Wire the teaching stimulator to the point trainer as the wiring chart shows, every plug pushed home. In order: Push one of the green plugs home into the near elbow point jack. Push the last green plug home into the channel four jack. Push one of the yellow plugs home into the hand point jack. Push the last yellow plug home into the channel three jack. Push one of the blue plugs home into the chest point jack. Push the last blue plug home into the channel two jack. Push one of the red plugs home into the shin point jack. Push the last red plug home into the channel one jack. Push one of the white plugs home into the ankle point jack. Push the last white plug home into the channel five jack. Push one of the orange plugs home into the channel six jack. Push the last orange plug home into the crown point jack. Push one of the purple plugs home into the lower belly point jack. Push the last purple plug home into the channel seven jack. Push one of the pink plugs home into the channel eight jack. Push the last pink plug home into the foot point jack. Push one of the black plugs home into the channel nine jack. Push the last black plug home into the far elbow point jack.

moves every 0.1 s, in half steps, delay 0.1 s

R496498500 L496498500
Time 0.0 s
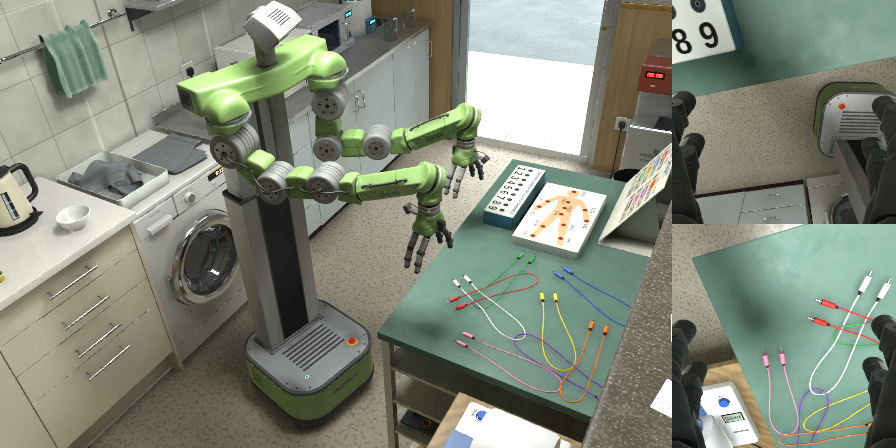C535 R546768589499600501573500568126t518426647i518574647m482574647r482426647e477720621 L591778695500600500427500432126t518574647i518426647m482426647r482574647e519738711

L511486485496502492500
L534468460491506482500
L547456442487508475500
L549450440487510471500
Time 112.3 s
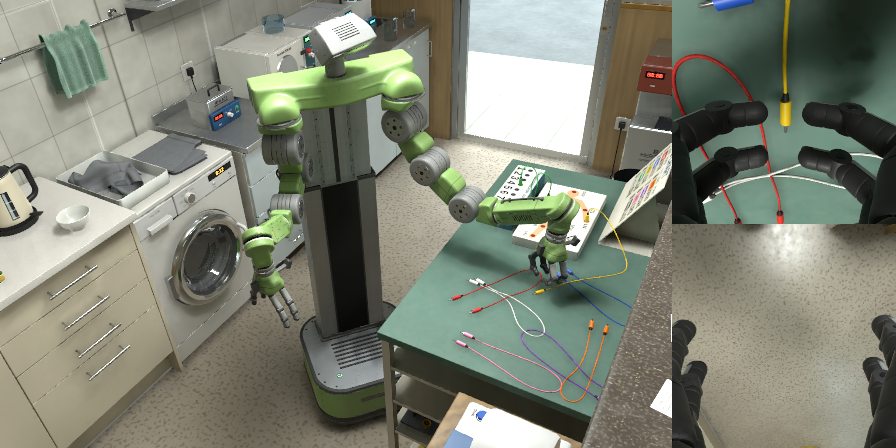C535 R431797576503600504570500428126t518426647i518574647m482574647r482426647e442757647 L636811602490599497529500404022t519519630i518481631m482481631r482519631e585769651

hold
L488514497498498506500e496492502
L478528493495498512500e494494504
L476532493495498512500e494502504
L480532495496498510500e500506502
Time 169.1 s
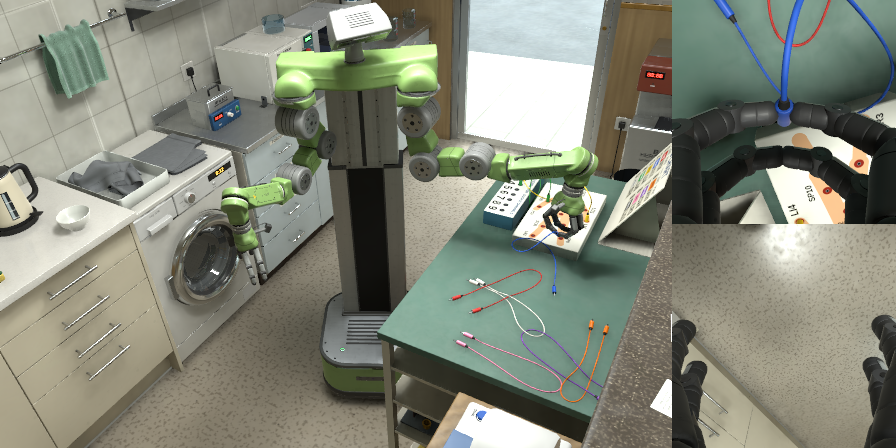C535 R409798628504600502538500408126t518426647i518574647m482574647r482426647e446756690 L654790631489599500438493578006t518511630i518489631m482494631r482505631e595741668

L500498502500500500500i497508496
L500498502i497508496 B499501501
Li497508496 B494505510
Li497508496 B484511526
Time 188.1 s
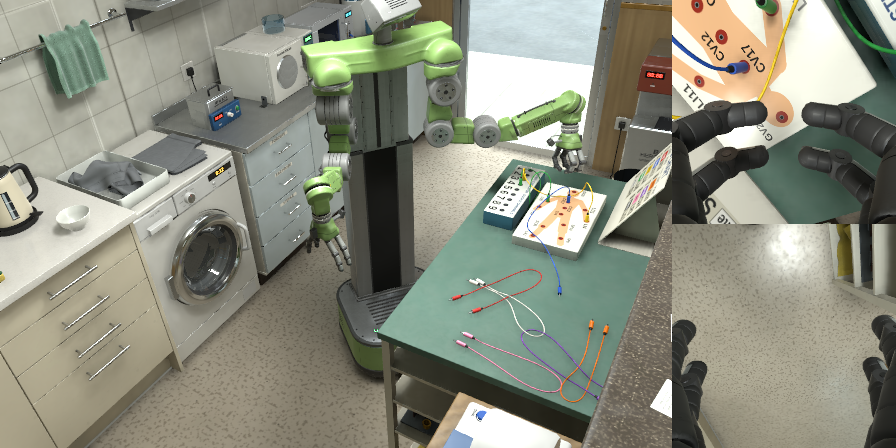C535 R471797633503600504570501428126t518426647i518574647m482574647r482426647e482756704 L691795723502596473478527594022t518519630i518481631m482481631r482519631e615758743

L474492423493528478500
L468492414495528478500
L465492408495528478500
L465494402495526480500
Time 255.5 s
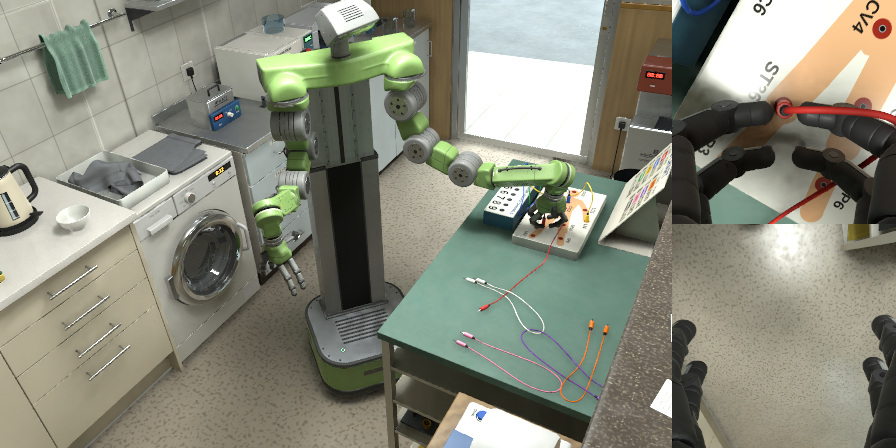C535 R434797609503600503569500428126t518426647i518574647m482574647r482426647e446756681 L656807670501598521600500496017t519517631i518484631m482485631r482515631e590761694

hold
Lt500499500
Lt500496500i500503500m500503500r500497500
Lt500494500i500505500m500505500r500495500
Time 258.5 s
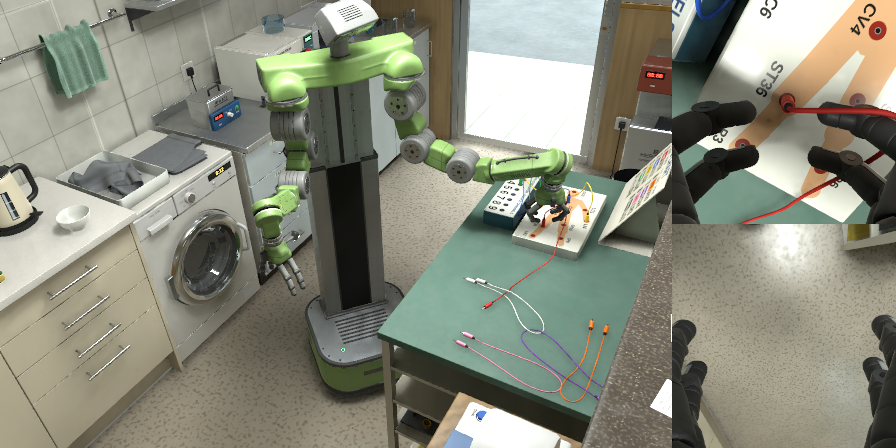C535 R434798609503600504569500428126t518426647i518574647m482574647r482426647e446756681 L655803670501598520600500496054t518538633i518468633m482468633r482532633e590759695

L500492502t499509505i500493507m500493507r500507507
L498488502t500514513i500492512m500492512r500508512
L498484502t500516513i500486512m500487512r500513512
L498484502t501508508m500491507r500509507
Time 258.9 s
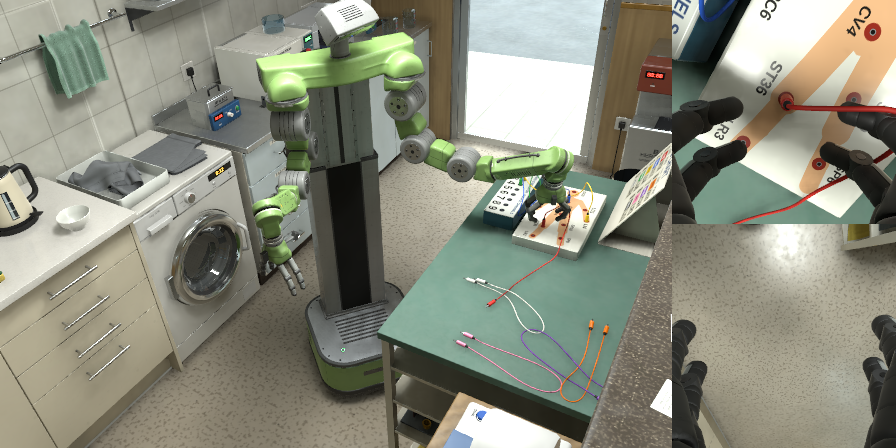C535 R435798609503600504569500428126t518426647i518574647m482574647r482426647e446756681 L655801670501598520600500496075t518550642i518459642m482460642r482541642e590757695

L500486502t501499503
L500486502t501492500m500498501
L498486502t500490498
L498486502t500492498
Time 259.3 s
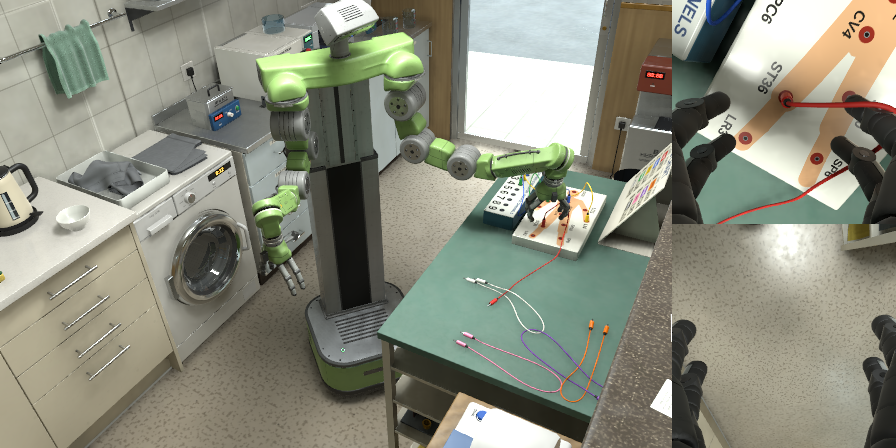C535 R435798609503600504569500428126t518426647i518574647m482574647r482426647e446756681 L656798670501598520600500496082t519549647i518452647m482452647r482548647e590756695

L498486502t500495498
L498484500500502502500
L500476498496512508500t501500500
L502470498493524516500t500504501
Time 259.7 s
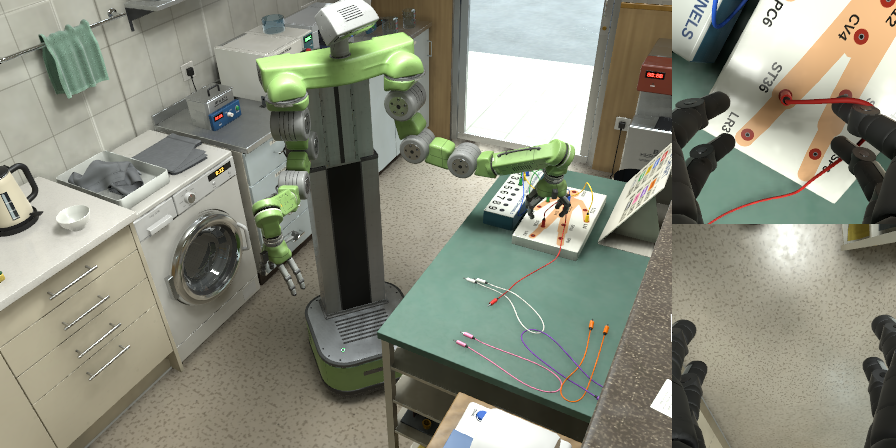C535 R435798609503600504569500428126t518426647i518574647m482574647r482426647e446756681 L656794669499598519600503492075t519542645i518452647m482452647r482548647e591752694

L508474494491530518500t500505502
L512480491489532517500
L519484487489532517500t500502501
L529488481489532517500
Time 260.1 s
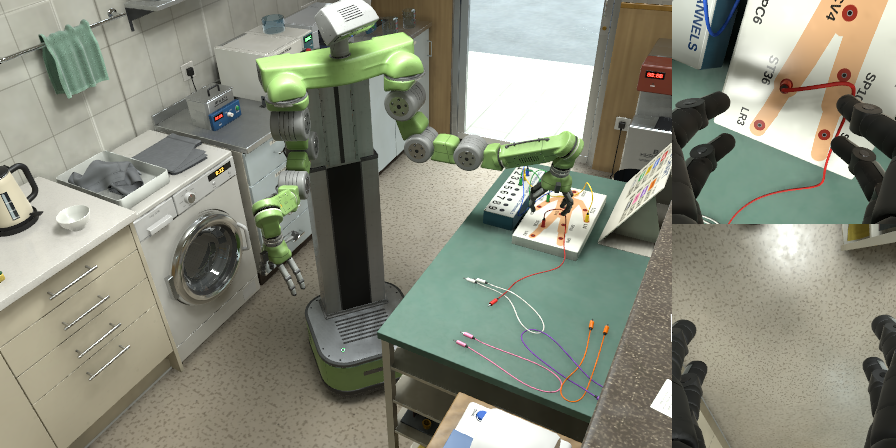C535 R435798609503600503569500428126t518426647i518574647m482574647r482426647e446756681 L658790667489598514594515468080t519547647i518452647m482452647r482548647e598744693

L548490470489528515500
L558492465489522511500
L537494478492514504500
L510496495
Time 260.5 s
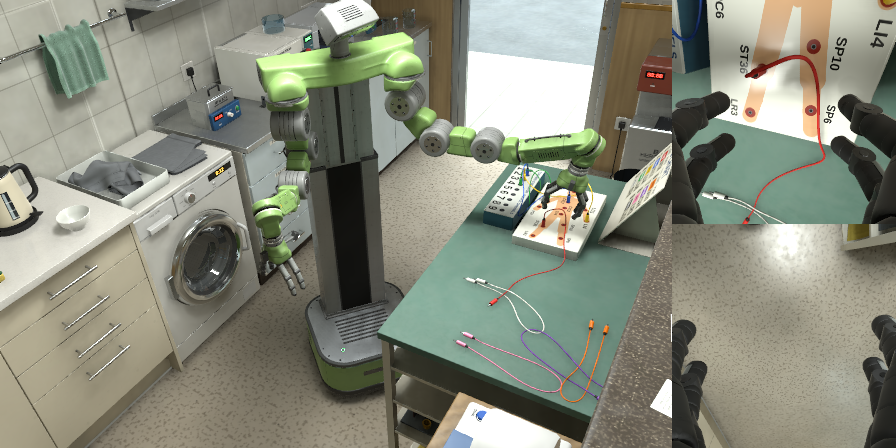C535 R435798609503600503569500428126t518426647i518574647m482574647r482426647e446756681 L668789661481598510585522452080t519548647i518452647m482452647r482548647e611737688

L498496502
hold
L492496498498500500500t500498500i500503500m500503500r500497500
L473498477490506503500t500492495i500508495m500508495r500491494
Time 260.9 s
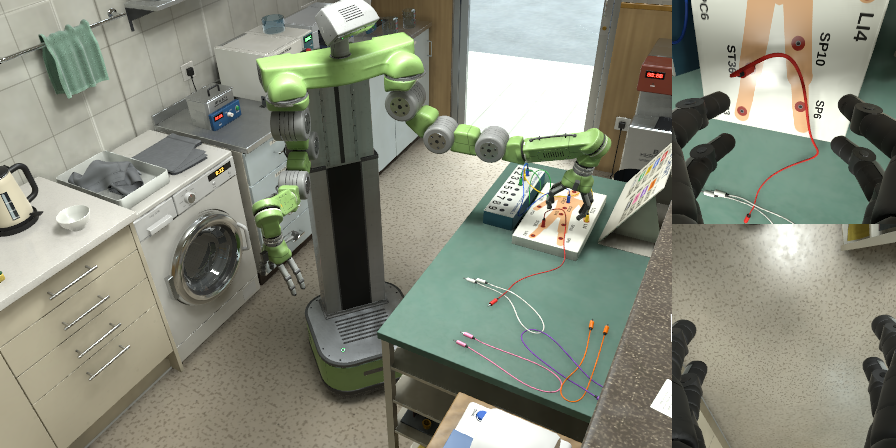C535 R434798610503600503569500428126t518426647i518574647m482574647r482426647e446756681 L668788661482598509585520451080t519548647i518452647m482452647r482548647e611738689

L450498455484512507500t500489489i500512489m500512489r500488488
L433504443484512509500t500489488i500513485m500513485r500487485
L425508434484510507500t500489489i500511489m500511489r500489490
L423514430486508505500t500492493i500511494m500511494r500489495
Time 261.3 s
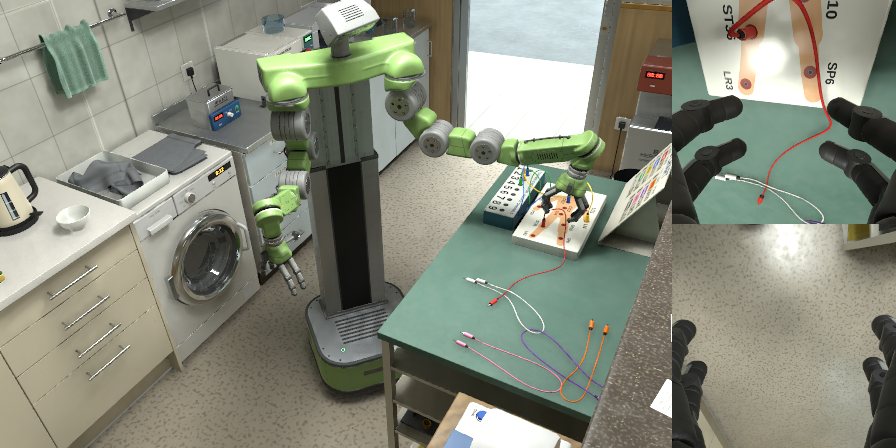C535 R435798609503600504569501428126t518426647i518574647m482574647r482426647e446756681 L657789650478597500580518443052t519535636i518467634m482467634r482533634e603741687

L423516430488506505500i500510498m500510498r500490498
L423518430488506505500t500497499i500506499m500506499r500494499
L425518430488506505500t500496500i500505500m500506500r500495500
L425520430488506505500t500494500i500505500m500505500r500496500
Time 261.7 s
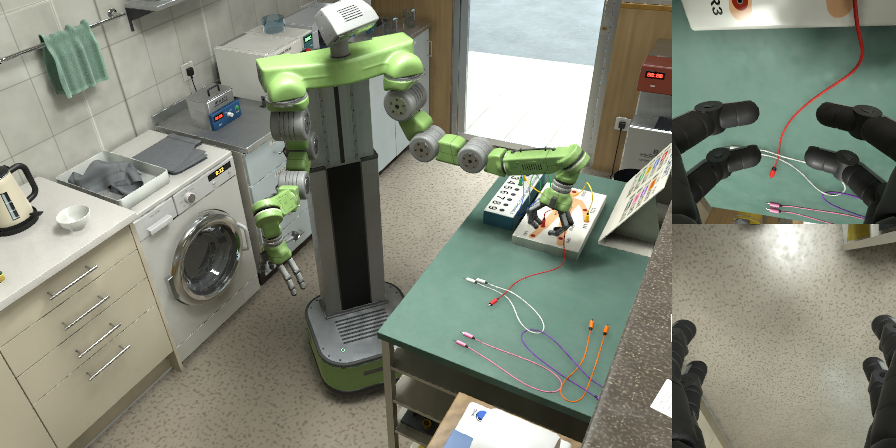C535 R435798609503600504569501428126t518426647i518574647m482574647r482426647e446756681 L640793634474596492576515437035t519528631i518477631m482477631r482523631e594747683

L425520432488506505500t500493500
L425522432488508503500
L425522432488508503500t500497500
L425522432488506503500t500500499i500503499m500503499r500497499
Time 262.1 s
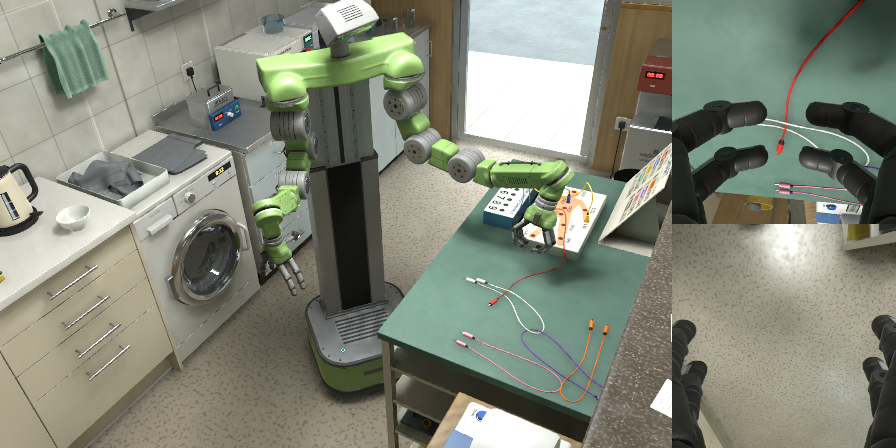C535 R435798609503600504569500428126t518426647i518574647m482574647r482426647e446756681 L624798618471595486572512432023t519521631i518481631m482481631r482519631e586753679

L425524432488506503500t500498498i500507497m500507497r500493497
L427526432486506503500t500499500i500499500m500499500r500501500
L431528436482508503500r500502501
L439530445480510503500
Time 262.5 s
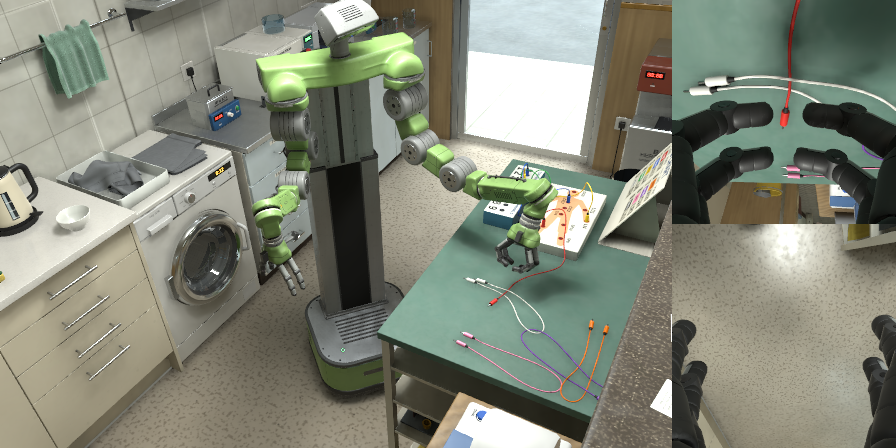C535 R434798609503600504569500428126t518426647i518574647m482574647r482426647e446756681 L608804603468592479568507427019t519519630i518484629m482484630r482516629e579758676

L450530457478510503500
L471518477
L492504496494502502500
L500498502
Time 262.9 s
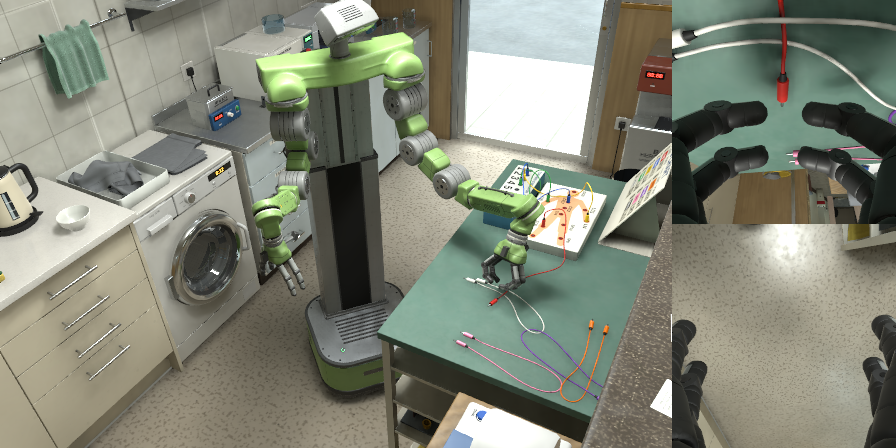C535 R434798609503600504569500428126t518426647i518574647m482574647r482426647e446756681 L599809594464589470563500423022t519519631i518481630m482481631r482518630e576762676

hold
L498502500
L490512496494500508500
L482526491487500515500
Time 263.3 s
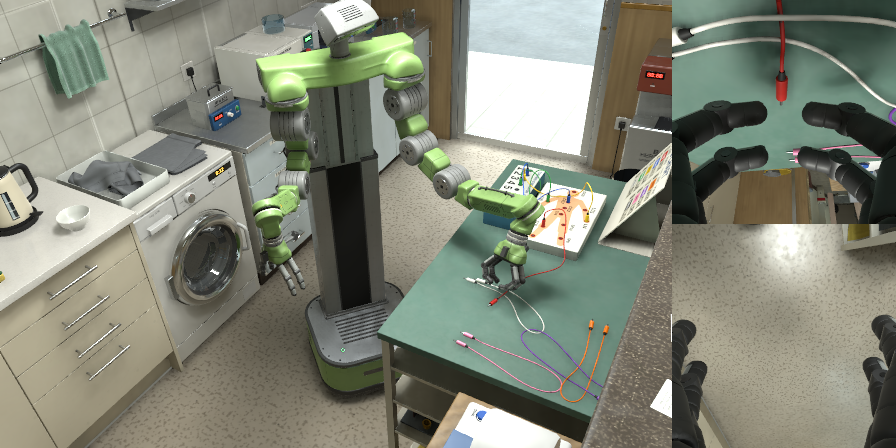C535 R434798609503600504569500428126t518426647i518574647m482574647r482426647e446756681 L598810594463588469563499423022t519519631i518481630m482481631r482518630e577763676

L482532491485500517500
L486530493485500515500
L490528496485498515500
L492526498487498515500
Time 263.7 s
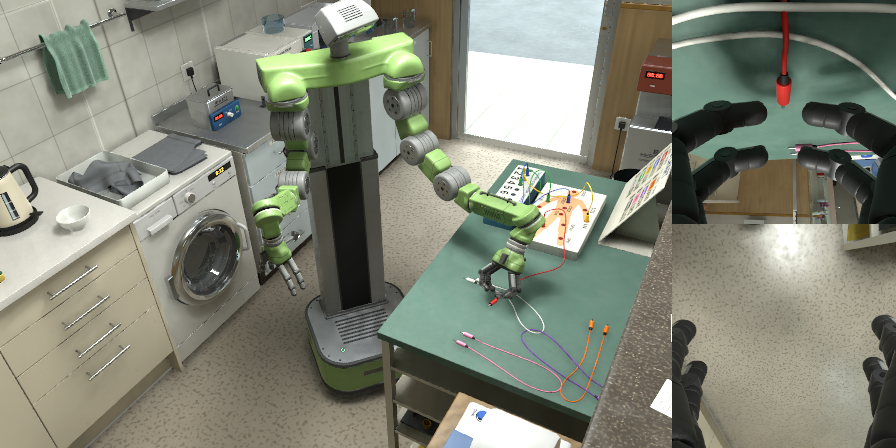C535 R434798609503600504569500428126t518426647i518574647m482574647r482426647e446756681 L594817592453579461563499423022t519519631i518481630m482481631r482518630e577766678

L494524500487500515500
L498520500487500513500
L500512502494500508500
L500504504498500502500
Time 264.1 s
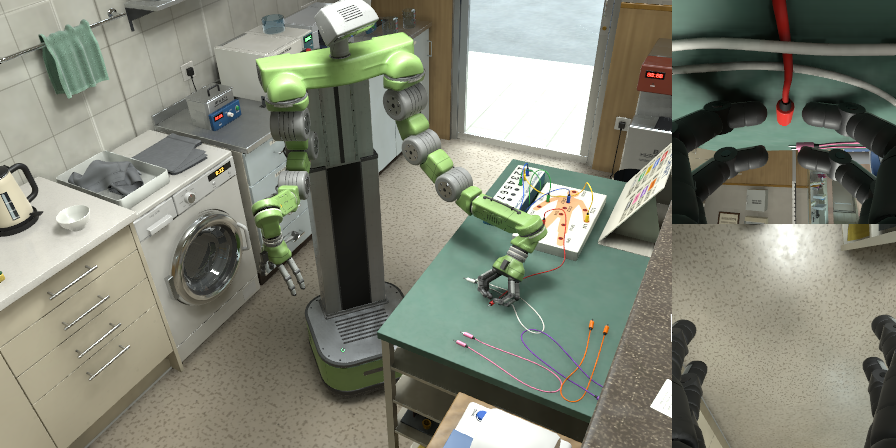C535 R434798609503600504569500428126t518426647i518574647m482574647r482426647e446756681 L594821591445570454563500423022t519519630i518481630m482481631r482518630e580767679

Li500500501
hold
Lt500497501i500502501m500503500r500497500
Lt500495501i500504501m500505500r500495500
hold
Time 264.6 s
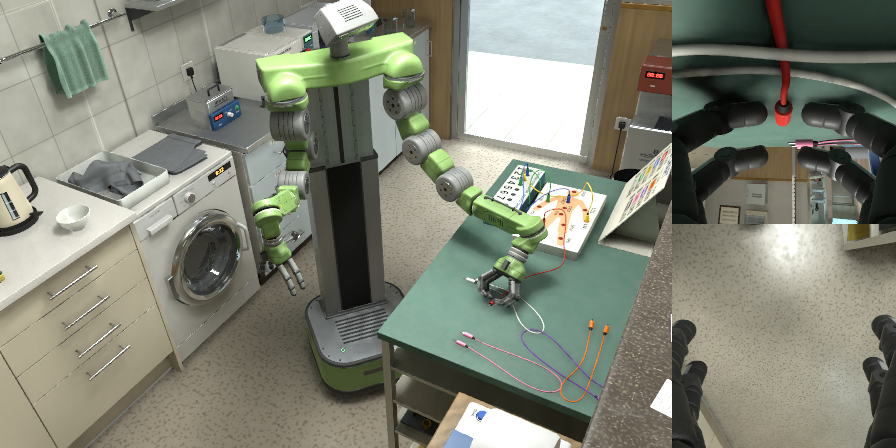C535 R434798609503600504569500428126t518426647i518574647m482574647r482426647e446756681 L594821591445569454564499423020t519517630i518481630m482482631r482517631e579767679

Lt500497500i500505500m500505500r500495500
Lt500497500i500505500m500505500r500495500
Li500505500m500505500r500495500
Lt500497500i500504500m500505500r500495500
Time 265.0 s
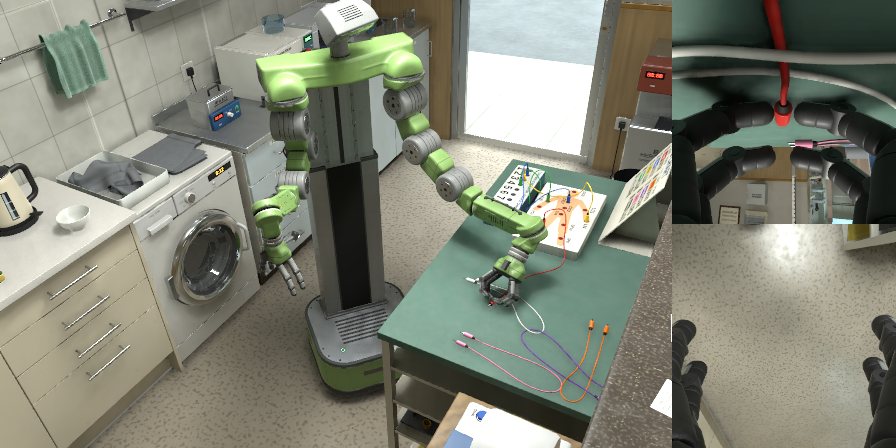C535 R434798609503600504569500428126t518426647i518574647m482574647r482426647e446756681 L594821591445569454564499423010t519513630i518487630m482488631r482511631e580767679

Lt500502500i500499500m500505500r500495500
Lm500505500r500495500
Lt500499500i500502500m500502499r500498499
Lt500495498i500508497m500507495r500493495
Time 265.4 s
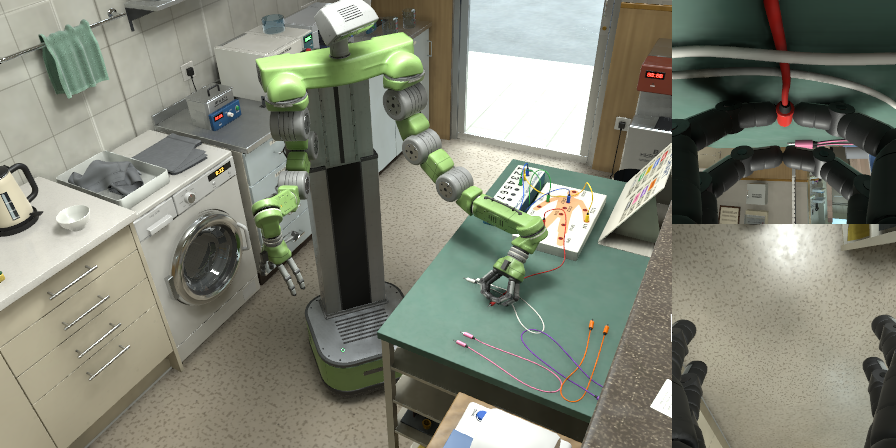C535 R434798609503600504569500428126t518426647i518574647m482574647r482426647e446756681 L594821591445569454564499423009t519513630i518488630m482493631r482506631e579767679

Lt500491496i500513494m500512491r500488491
L498502502t500490495i500515492m500513491r500487491
L498494502t500490495i500515492m500513491r500487491
L498486502
L498476502t500492496i500513493m500512493r500489493
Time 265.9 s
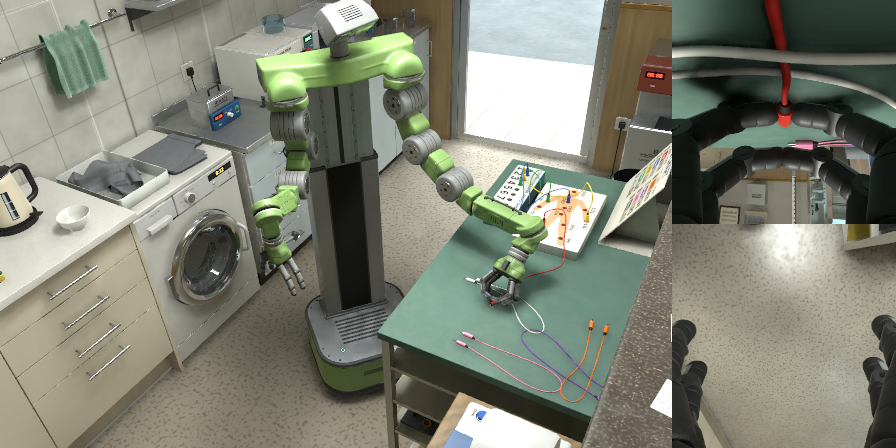C535 R435798609503600504569500428126t518426647i518574647m482574647r482426647e446756681 L594820591445569454564500423006t519511630i518489630m482494629r482505629e579767679

L498466504t500495497i500509495m500507496r500493496
L498456504t500496498i500507496m500506497r500494497
L500454502
L500470502
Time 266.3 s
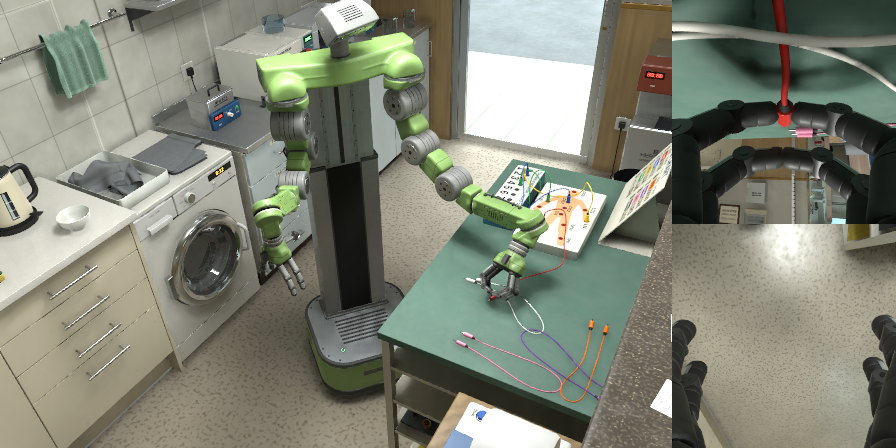C535 R434798609503600504569500428126t518426647i518574647m482574647r482426647e446756681 L593813591445569454564499423006t519511630i518489630m482494630r482506630e579766680

hold
hold
hold
L489486513
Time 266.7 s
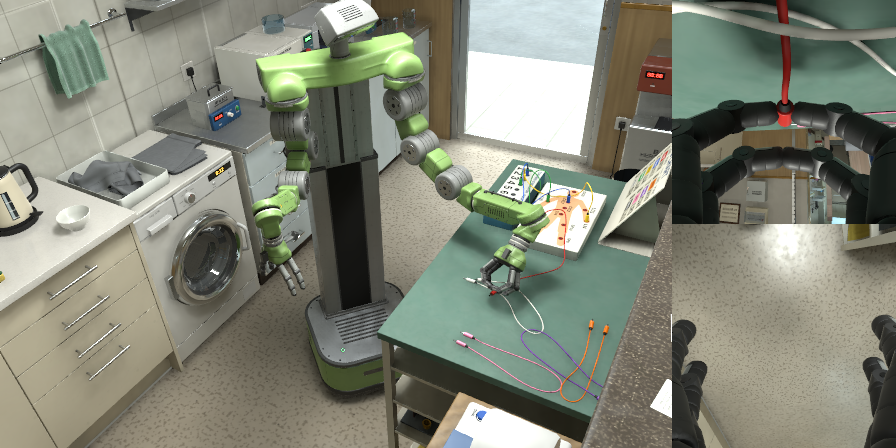C535 R434798609503600504569500428126t518426647i518574647m482574647r482426647e446756681 L594811591445569454564500423006t519511630i518489630m482494630r482506630e579766679

L478474531
L465470550i500508496
L455468566t500494497i500510495m500508496r500492496
L448468578t500493496i500511494m500509495r500491495
